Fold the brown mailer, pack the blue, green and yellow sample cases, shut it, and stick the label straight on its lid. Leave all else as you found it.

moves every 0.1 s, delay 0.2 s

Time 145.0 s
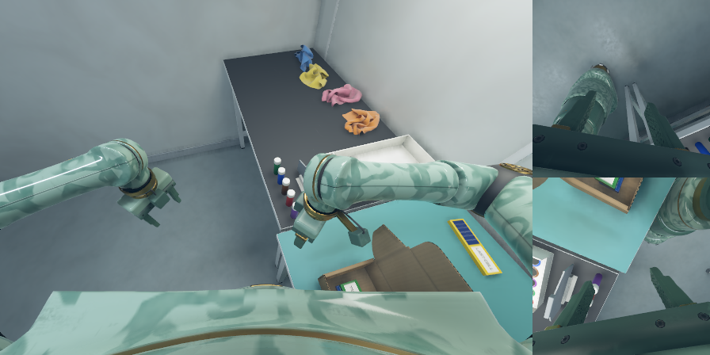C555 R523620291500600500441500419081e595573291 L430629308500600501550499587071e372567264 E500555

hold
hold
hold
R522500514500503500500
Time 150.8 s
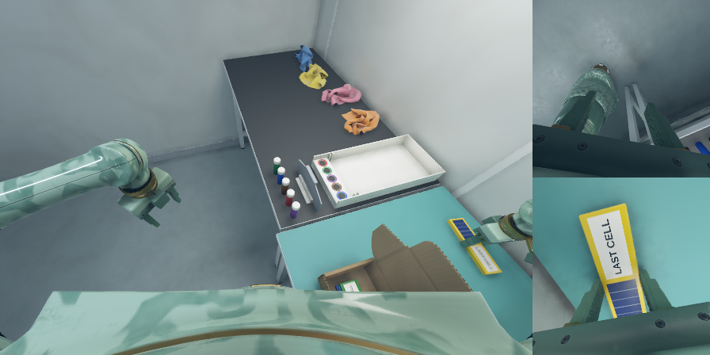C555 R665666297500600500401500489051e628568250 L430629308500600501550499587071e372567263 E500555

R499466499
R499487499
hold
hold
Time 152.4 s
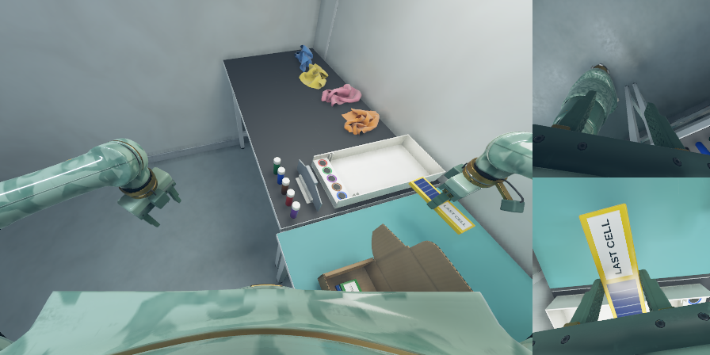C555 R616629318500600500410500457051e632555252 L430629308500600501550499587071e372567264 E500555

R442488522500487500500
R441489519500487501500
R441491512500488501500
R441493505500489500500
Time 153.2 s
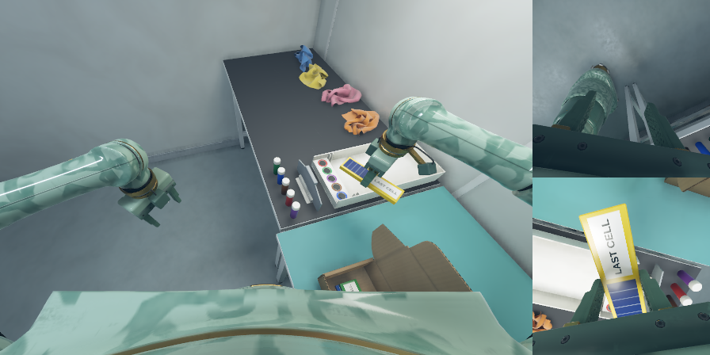C555 R563621329500600500431500427051e614566278 L430629308500600501550499587071e372567264 E500555

R440498478500488500500
R441497475500486500500
R443496472499482500500
R446495469499478501500
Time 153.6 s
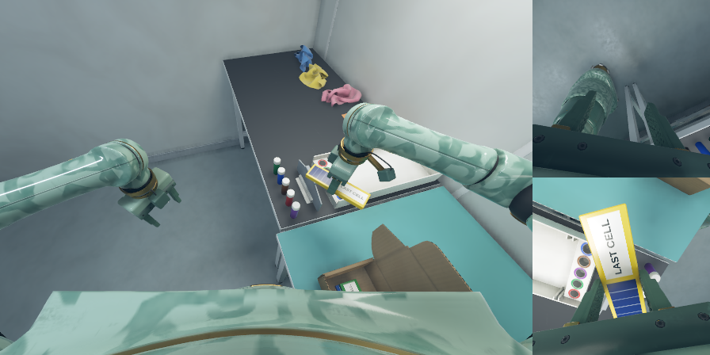C555 R537621320500600501445501416051e602569288 L430629308500600501550499587071e372567264 E500555

R447494465500475501500e463506519
R451493465500475500500e462506517
R470495477500484500500
R489498491
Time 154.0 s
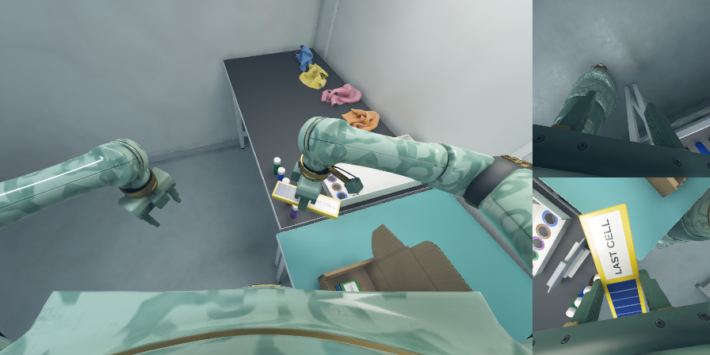C555 R518618308500600500472500404051e587571296 L430629308500600501550500587071e372567264 E500555

R500500499499499501500
hold
hold
hold
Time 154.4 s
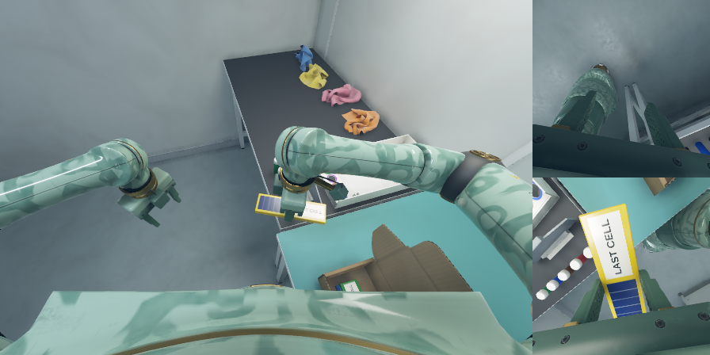C555 R512618304500600500482500402051e585572297 L430629308500600501550499587071e372567264 E500555

hold
R500499499
R500499498
hold
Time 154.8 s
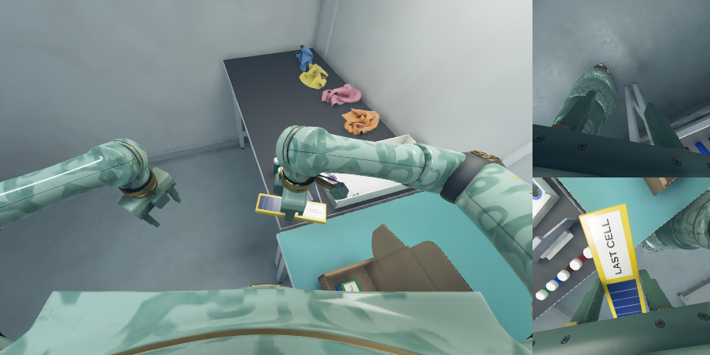C555 R513618304500600500482500402051e585572297 L430629308500600501550499587071e372567264 E500555

hold
hold
hold
B500501496
B499501489
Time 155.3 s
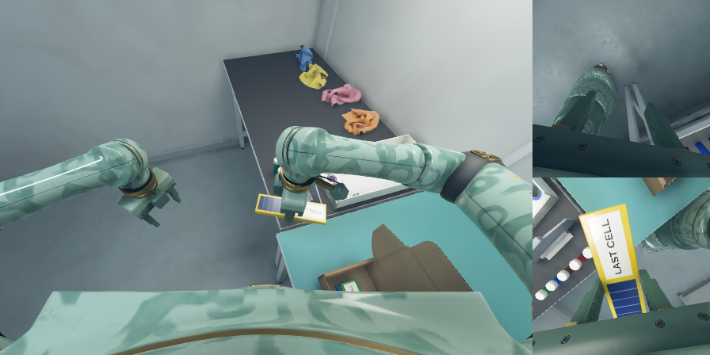C555 R512618304500600500482500402051e585571297 L430629308500600501550499587071e372567263 E500555

B497502481
B496504473
B496505465
B495506458
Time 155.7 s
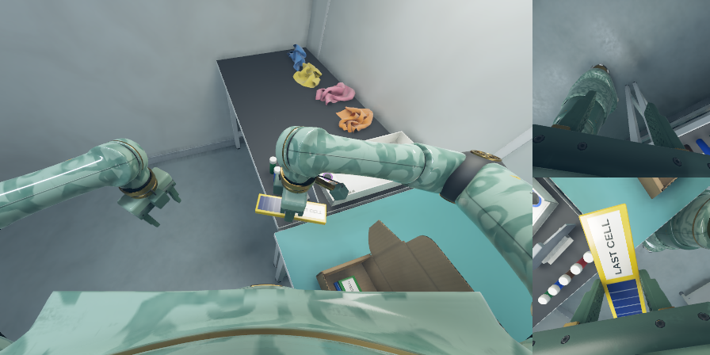C555 R512618304500600500482500402051e584571298 L430629308500600501550499587071e372567262 E500555

B494507451
B493508444
B493508439
B492509433
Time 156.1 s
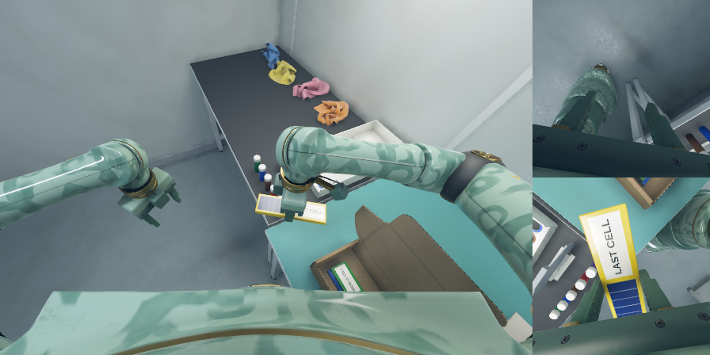C555 R512618304500600500482500402051e583572299 L430629308500600501550499587071e371567261 E500555

B491510427
B491511423
B491512420
B490512419
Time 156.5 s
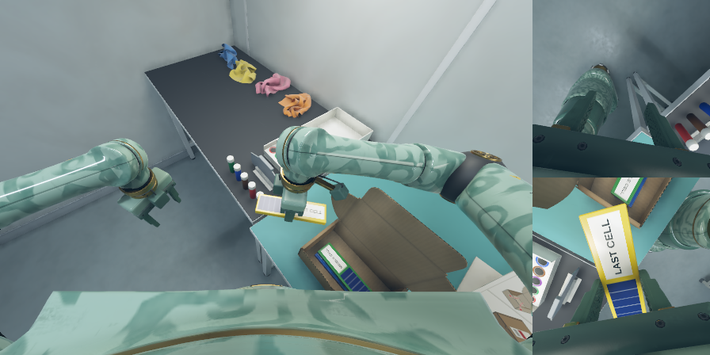C555 R512618304500600500482500402051e585572297 L430629308500600501550499587071e372567264 E500555

B490512416
B490512415
B490512414
B490512415
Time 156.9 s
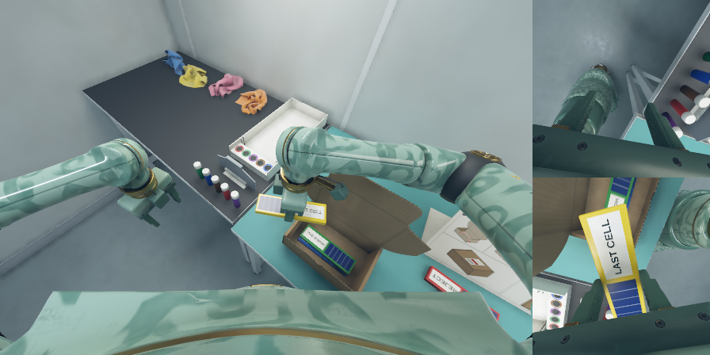C555 R512618304500600500482500402051e585572297 L430629308500600501550499587071e372567264 E500555

B490512416
B490512418
B490511421
B491510425
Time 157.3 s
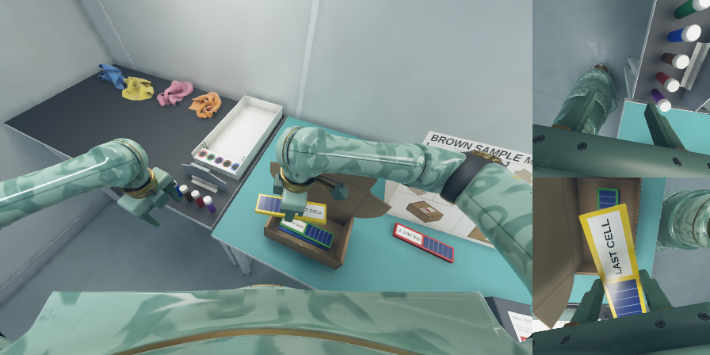C555 R512618304500600500482500402051e585572297 L430629308500600501550500587071e372567264 E500555

B492510429
B492510433
B493509439
B493508445
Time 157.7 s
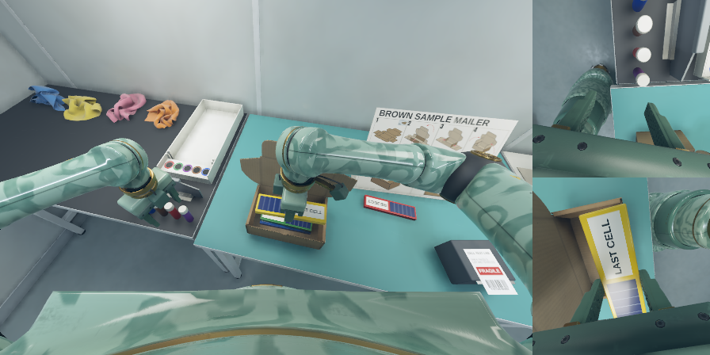C555 R512618304500600500482500402051e585572297 L430629308500600501550500587071e372567263 E500555

B494506452
B495505459
B496505467
B497504474
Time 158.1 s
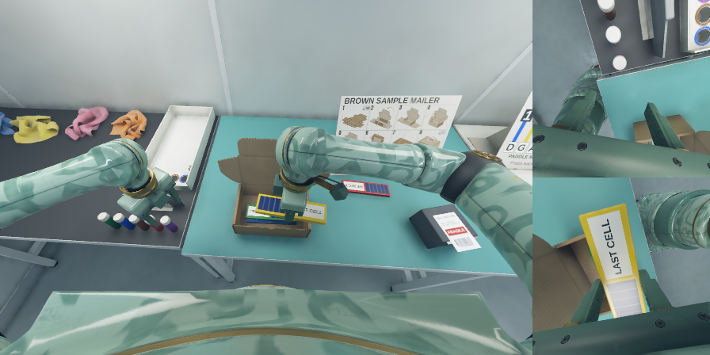C555 R512618304500600500482500402051e585572297 L430629308500600501550499587071e372567264 E500555

B498502483
B499501491
hold
hold
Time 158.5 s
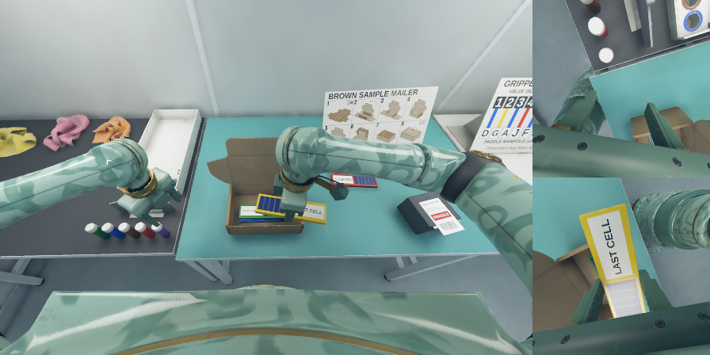C555 R512618304500600500482500402051e584572297 L430629308500600501550499587071e372567263 E500555

hold
R486515515500495500500
R473532530500491500500
R467540537500489500500
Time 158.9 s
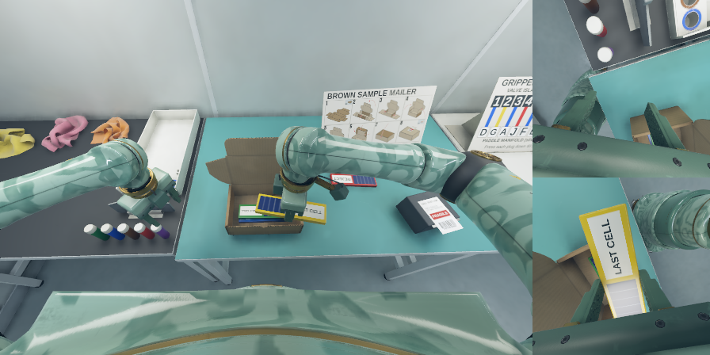C555 R510620306500600500485500401051e582573297 L430629308500600501550499587071e372567264 E500555

R468539536501489500500
R474540529502491500500
R482541520502494501500
R491543510
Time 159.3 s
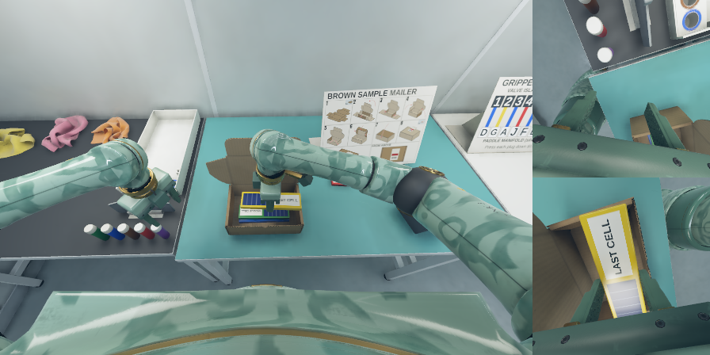C555 R498637320501600498500498400051e565583295 L430629308500600501550499587071e372567263 E500555

R498543503
R500538500
R500529499
R500518500501500500500
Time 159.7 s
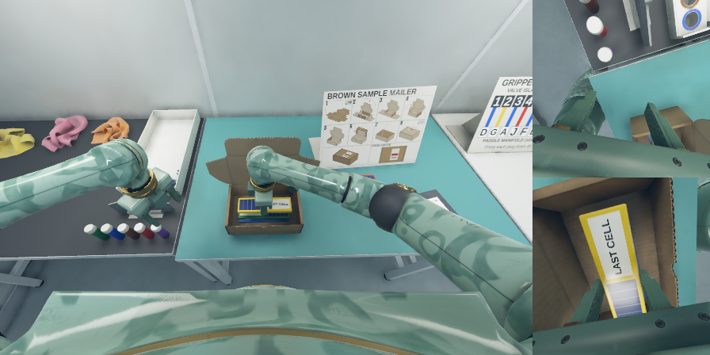C555 R495654323500600499502499400051e559590290 L430629308500600501550499587071e372567263 E500555

R500510500501500500521
R500504500
hold
hold
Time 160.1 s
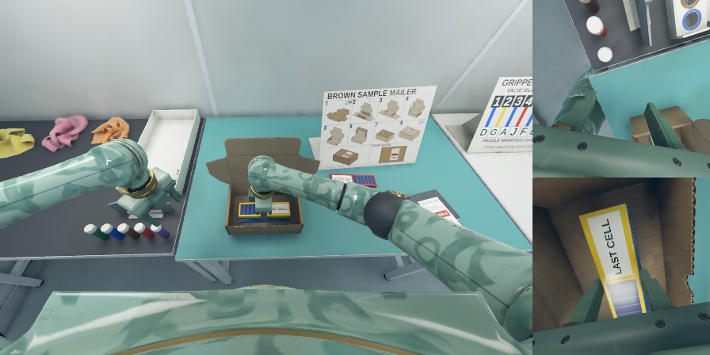C555 R495660323500600500502500400072e558591288 L430629308500600501550499587071e372567264 E500555

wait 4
R501499500
hold
hold
hold
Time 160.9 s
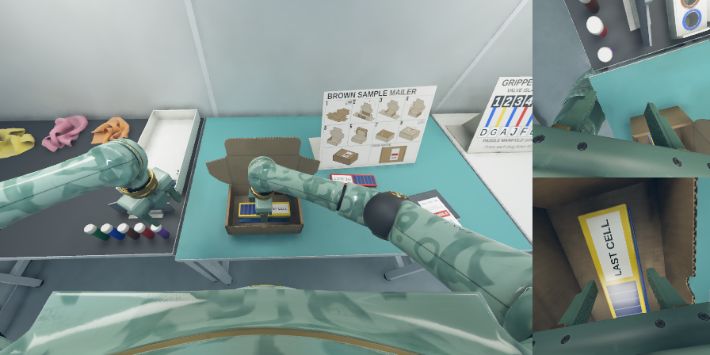C555 R495660323500600500502500400072e558591288 L430629308500600501550499587071e372567264 E500555

R502474496500500500503 L515484515499490497482
R505449493500500501497 L530469530497479494474
R514441492 L538462537496475492500
R524448490499500502486 L538464537497475492500
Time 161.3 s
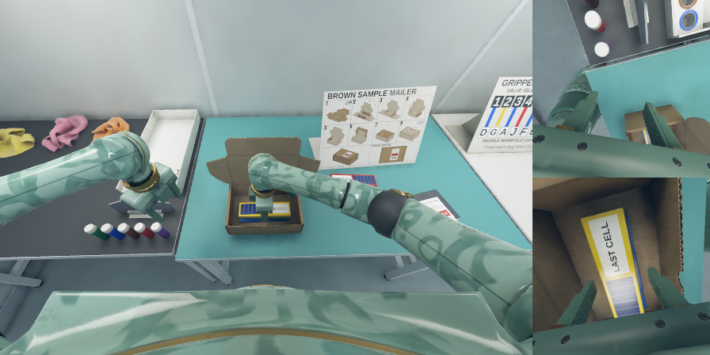C555 R496649322499600501502501400069e563589291 L436623314504600499536499593045e376567270 E500555

R535454489499500503500 L536467539498477493500
R544460490499500504490 L532474541499480494500
R548463496498500504500e551483493 L527489546500487495500
R548464504498500505500 L521503548500493497500
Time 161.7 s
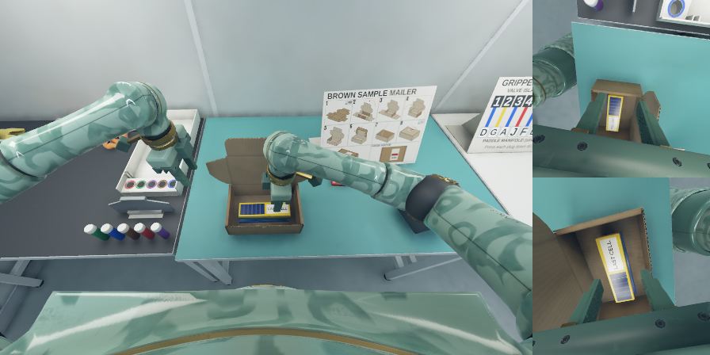C555 R512628317493600500502501400045e581581292 L452609333516599499501501600045e387563286 E500555

R546465516499500505500 L511507532
R542466526499500504500
R535470533499499504500
R527476540499500504500
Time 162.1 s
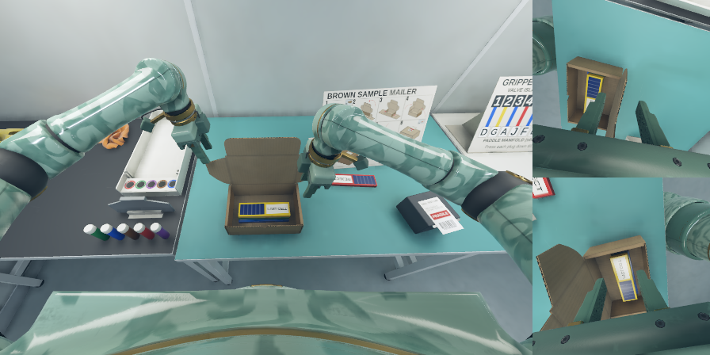C555 R528615323487599499502499400045e598573288 L457610344517599498497502600045e396564293 E500555

R514490547
R502503548500500501500e475502515
R497506531
R498503511
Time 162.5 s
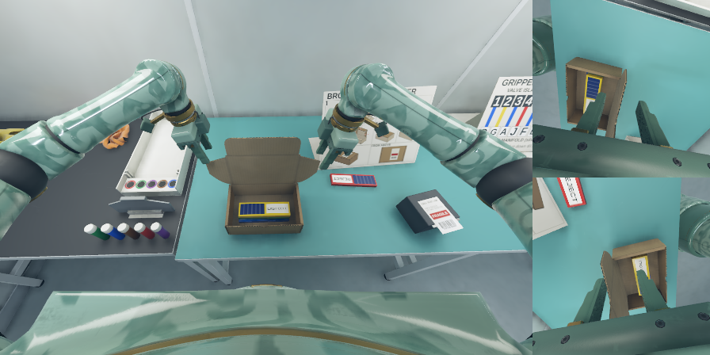C555 R535610342482598498502498400045e595569293 L456610344517599499497501600045e395565292 E500555

L500499499
hold
R499502499500500500495 L501502500500499500495
R496512499 L502512500
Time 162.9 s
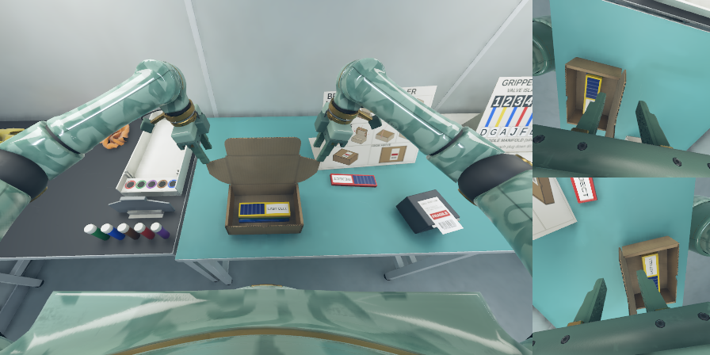C555 R535611345482598498502499400045e593570294 L456610344517599499497501600045e396565293 E500555

R494523497500500500495 L504523500500500500494
R493529496 L505529500
R494527497500500500483 L505527500500500500483
R496517498 L503517499
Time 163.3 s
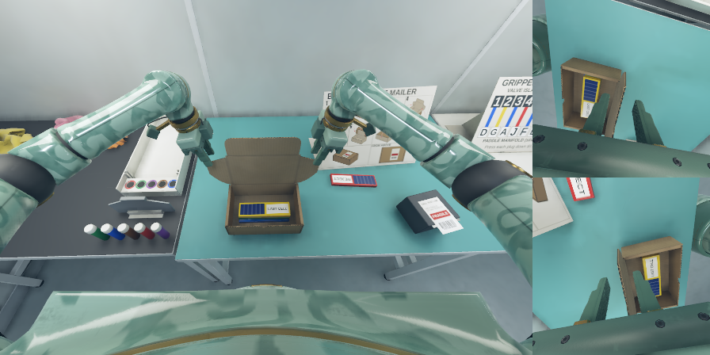C555 R533619344482598498502498400035e591574292 L458619344517599499497502600034e398569292 E500555

R498505499500500500482 L501506499501500500483
L500500499
R500499499501502500500 L500500499500499500500
R499499496501510500500 L501500496500490500500
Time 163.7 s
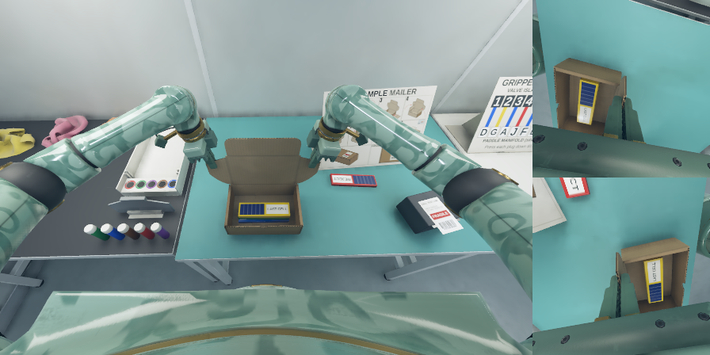C555 R532623344482598497502498400002e590576292 L459623344517599499497501600002e399571291 E500555

R499499492502519500500 L501500493501481500500
R498499490502523500500 L502500490501476500500
R497499490502524500500 L503500490501475500500
R497500491502524501500 L503500490501476500500
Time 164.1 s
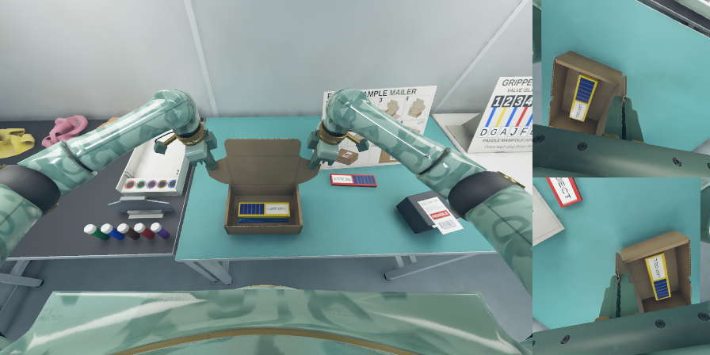C555 R531623341483598503480500402002e593577289 L459623342517598505475499597002e396572289 E500555

R496500490502524501500 L504500490501476500500e497504495
R495500490502524501500e503506494 L505501489501476499500
R495500490503524501500 L505501489501476499500
R494500490503524502500 L506501490502476499500
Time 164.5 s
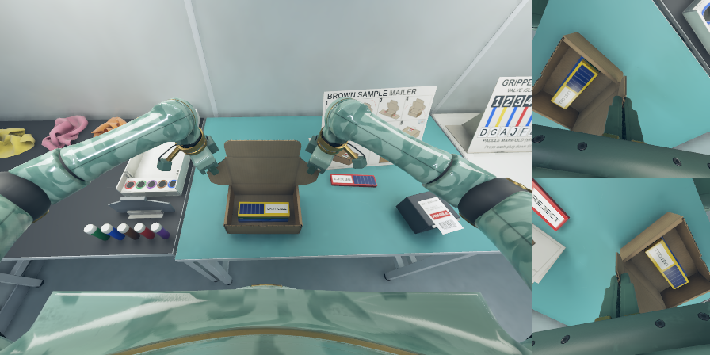C555 R530624337485598512447502415002e596578287 L460623338514598514443497582002e394573286 E500555

R494500490504524502500 L506502490503476499500
R493501490504523502500 L507502490503477498500
R493501491505523503500 L507503490503477498500
R492502491505523504500 L507503491504477498500
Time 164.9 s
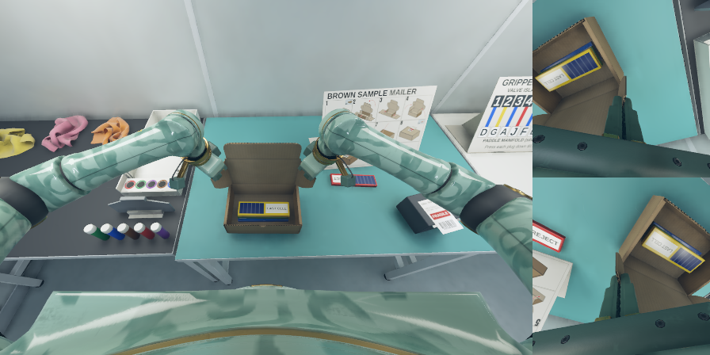C555 R527624333490597523418505442002e596580285 L463624333510596525415495553002e393574285 E500555

R492502491506523504500 L507504491505477497500
R492503491507522504500 L507505491506478497500
R492503490508522505500 L507505490506478496500
R492504490509521506500 L508506490508479496500
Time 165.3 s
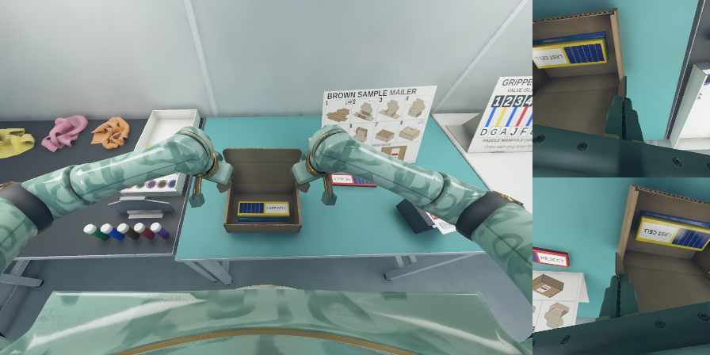C555 R525625330494594533405505469002e594584283 L466625330505594535404495526002e395578284 E500555

R493506489511519506500 L507508489510480496500
R494509488514517506500 L506512488513483495500
R495511486517514506500 L505514487516486496500
R497514485520509505500 L503517486519490498500
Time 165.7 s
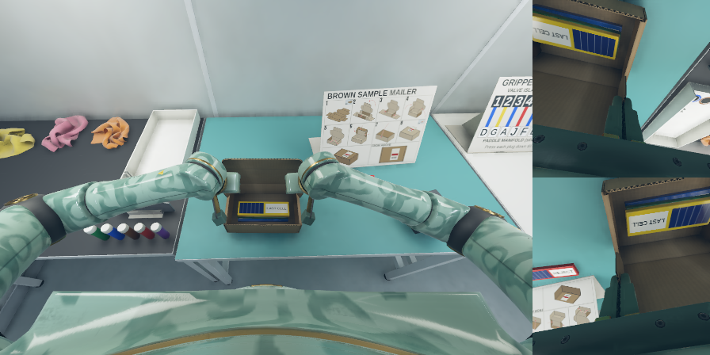C555 R522628326499587550400500498002e591591277 L469628326499586551400501497002e399585281 E500555

R499516485521504504500 L501519486520495499500
R500517486522501502500 L499521487521498501500
R500519487523499500500 L498522488522499503500e503514483
R501520488523498499500 L497524489522500504500e507513486
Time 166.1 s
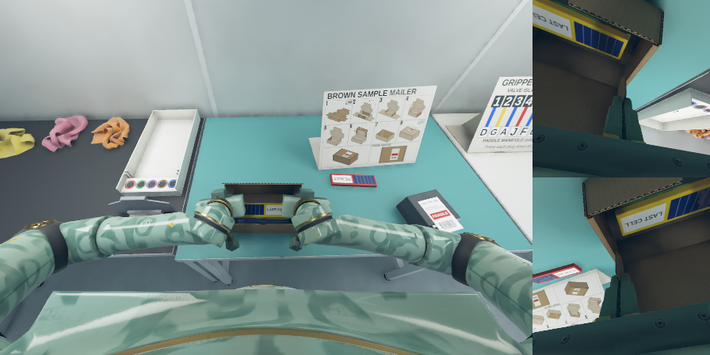C555 R521635320501567574400494507002e592598267 L471634321498566575401508490002e399593271 E500555

R501520489522497499500 L497523491521501505500e509513487
R500513492513497500500 L498515494513500504500e508510491
R500504495505498500500
hold
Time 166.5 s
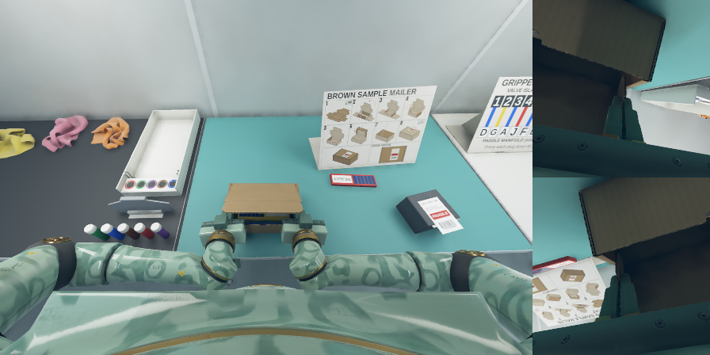C555 R522643317500542591400495503002e592601262 L470642316498541591400507495002e401598267 E500555

hold
R499500498500499501514
R499500498500499501512
hold
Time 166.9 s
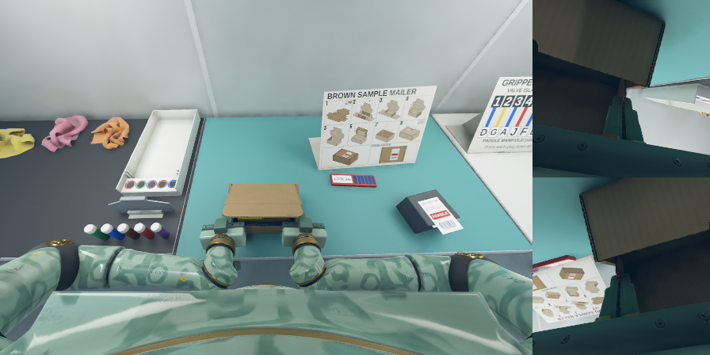C555 R521643316500542591400494503014e592601261 L470642316498542591400507494002e401598267 E500555

hold
R501499498500500500505 L499502501
R502492484
R506486470500500500521e510501486
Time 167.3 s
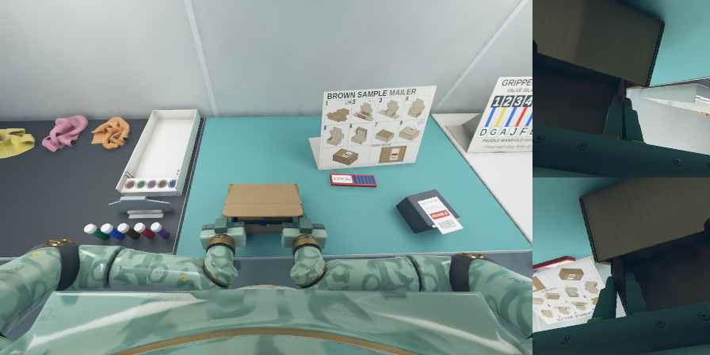C555 R522642315499542591400494502019e592601261 L470642316498541591400507494002e402598267 E500555

R520486471500498499500
R532489481502496498500
R526490492508489497500
R512489499514481495500
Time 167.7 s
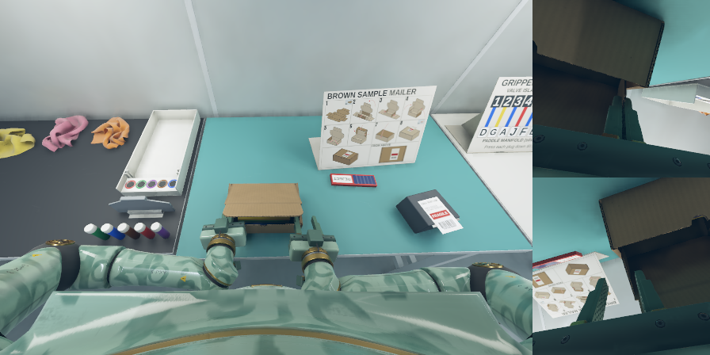C555 R529637305497542591400495499040e602598256 L470642317497541591400506494002e402598267 E500555

R502489503517476493500e523470517
R498489503517475492504e518471519
R497489502517474493500e515472518
R497490501518473493500e513473516
